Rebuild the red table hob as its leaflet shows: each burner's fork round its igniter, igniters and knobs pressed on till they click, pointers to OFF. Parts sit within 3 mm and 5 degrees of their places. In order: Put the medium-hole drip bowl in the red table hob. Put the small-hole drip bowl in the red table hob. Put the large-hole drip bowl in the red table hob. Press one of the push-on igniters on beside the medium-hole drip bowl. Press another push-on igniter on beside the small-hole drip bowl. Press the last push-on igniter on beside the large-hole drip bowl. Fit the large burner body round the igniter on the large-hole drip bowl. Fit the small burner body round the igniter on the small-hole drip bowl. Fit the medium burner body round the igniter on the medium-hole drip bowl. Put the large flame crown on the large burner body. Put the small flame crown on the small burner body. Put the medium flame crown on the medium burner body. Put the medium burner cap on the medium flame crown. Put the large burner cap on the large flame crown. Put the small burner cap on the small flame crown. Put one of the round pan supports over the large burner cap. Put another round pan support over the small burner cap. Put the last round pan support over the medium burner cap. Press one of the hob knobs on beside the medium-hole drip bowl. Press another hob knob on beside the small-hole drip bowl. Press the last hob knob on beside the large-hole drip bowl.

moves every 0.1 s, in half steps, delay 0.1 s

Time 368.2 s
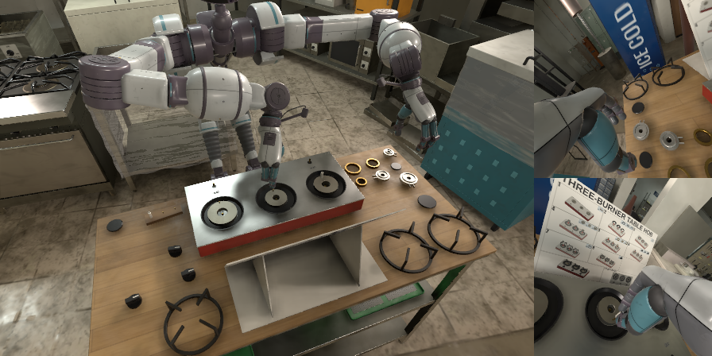C544 R502671423498600492481492402000t521545653i525570654m509556578e399590432 L622663465501600499444501583073t522489653i534396654m509395654e621617602

hold
hold
hold
R501500499
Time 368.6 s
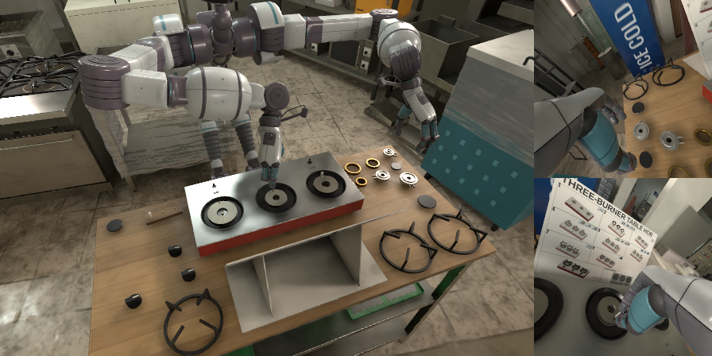C544 R502671423498600492482492402000t521545653i525570654m509556578e399590432 L622663465501600499444501583073t522489653i534396654m509395654e621617602

hold
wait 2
R500504500501500499500
R500508500
R500512500503500500500t502507498i501495499
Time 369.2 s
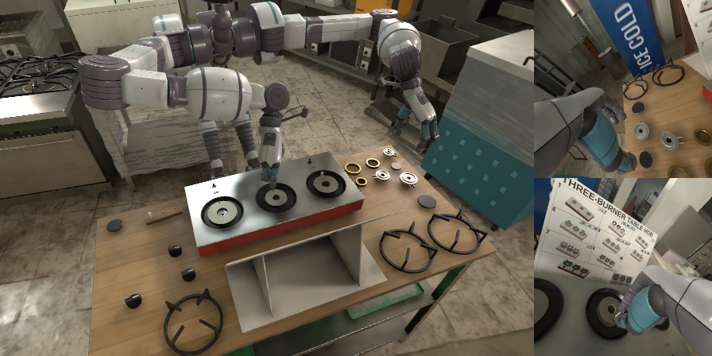C544 R503671423498600493482492402000t521545653i525570654m509556578e399591432 L622663465501600499444501583073t522489653i534396654m509395654e621617602

R500512500
R500512500
R500512500
hold
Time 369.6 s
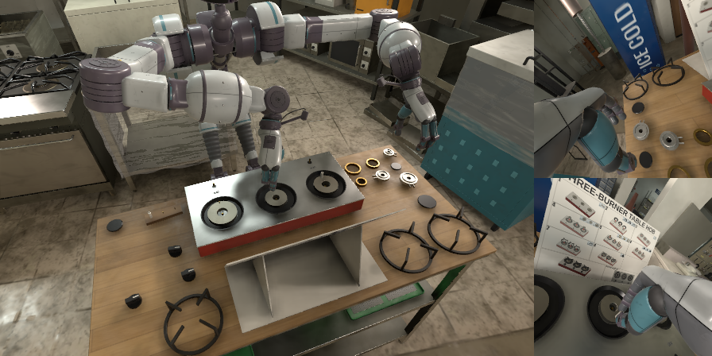C544 R503674423498600494482493402000t522546653i525570655m509556578e399593432 L622663465501600499444501583073t522489653i534396654m509395654e621617602

hold
hold
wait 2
R499500501
hold
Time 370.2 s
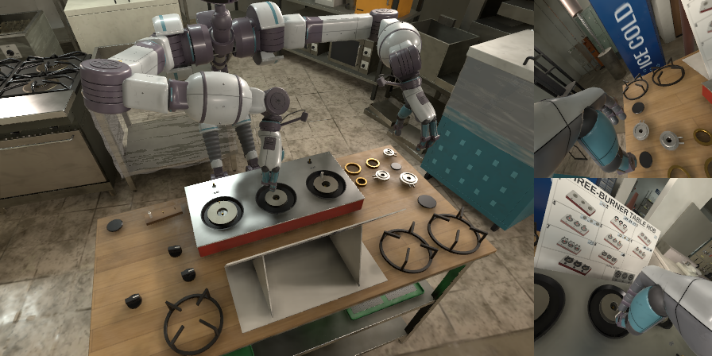C544 R503674423498600494482493402000t522546653i525570655m509556578e399593432 L622663465501600499444501583073t522489653i534396654m509395654e621617602

hold
hold
R501502501t502510497i501489496m500499501
Rt503516494i503483493
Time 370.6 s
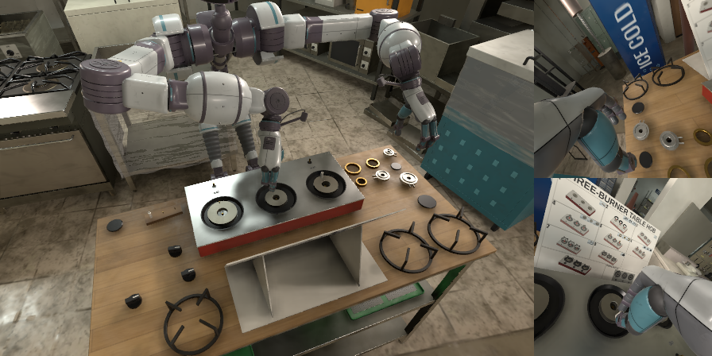C544 R502674423498600494482493402000t522546653i525570655m509556578e399593432 L622663465501600499444501583073t522489653i534396654m509395654e621617602

R500504500t503517494i503483493m500500501
Rt503518494i503483494
R500504500
Rm500500499
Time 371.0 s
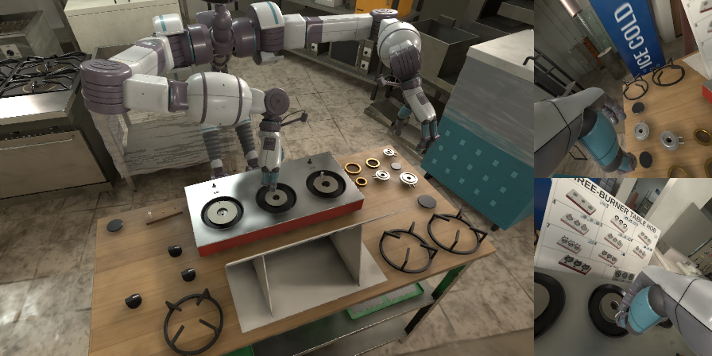C544 R503675423498600494482493402000t522546653i525570655m509556579e399593431 L622663465501600499444501583073t522489653i534396654m509395654e621617602

R500504500
R500504500
R500506500
R500510500
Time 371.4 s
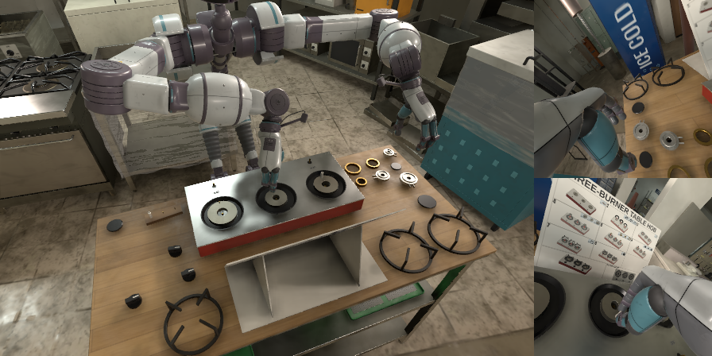C544 R503676423498600493482493402000t522547653i525570655m509556578e399593431 L622663465501600499444501583073t522489653i534396654m509395654e621617602

R500514500
R500516500
R500518500
R500520500
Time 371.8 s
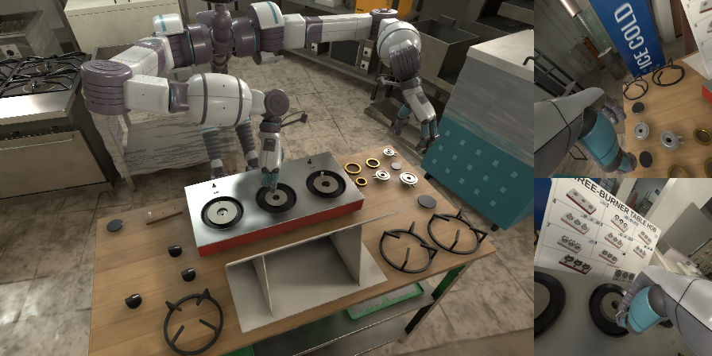C544 R503676423499600493482493402000t521547652i525570655m509556578e399594431 L622663465501600499444501583073t522489653i534396654m509395654e621617602

hold
hold
hold
R500506500
R500496500
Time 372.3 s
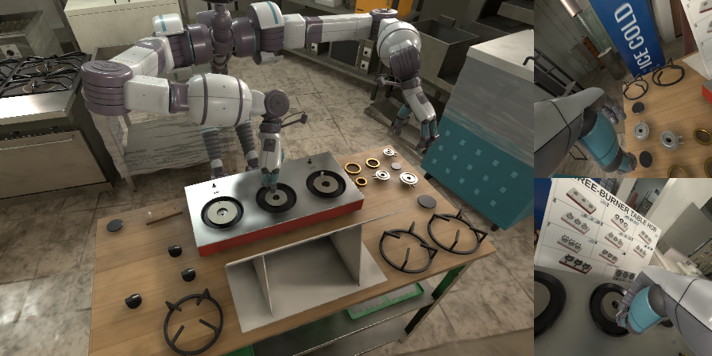C544 R503676423499600493482493402000t521547652i525570655m509556578e399594431 L622663465501600499444501583073t522489653i534396654m509395654e621617602

R500494500
R500492500e503488503
R500492500
hold
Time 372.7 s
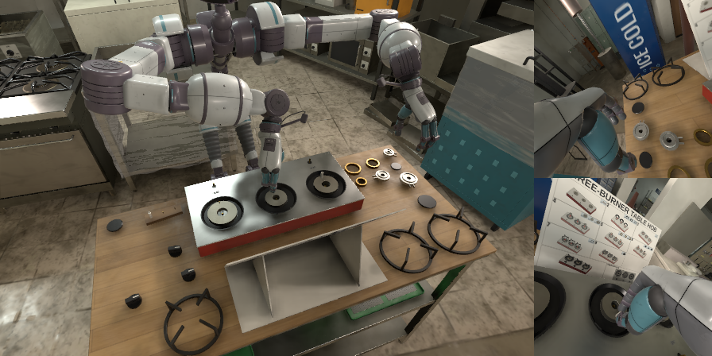C544 R503676423498600494482493402000t521547653i525570655m509556578e399593432 L622663465501600500444501583073t522489653i534396654m509395654e621617602

hold
Rt503512496i502486495
Rt501504499i500495499
Rt500500499i500501500
Rt500500499
Rt500500499i500501500
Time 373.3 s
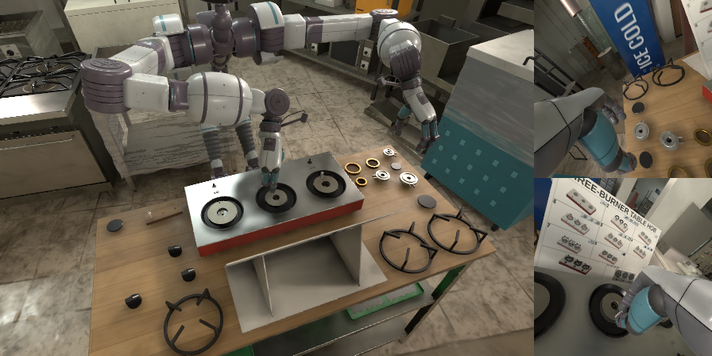C544 R503675423498600494482493402000t521545652i525571655m509556578e399592432 L622663465501600499444501583073t522489653i534396654m509395654e621617602

Rt500499500
Rt500497500i500503499
Rt500493501i499507499m500499504
Rt500493501i498508500m500500507
Ri498505500m500500507
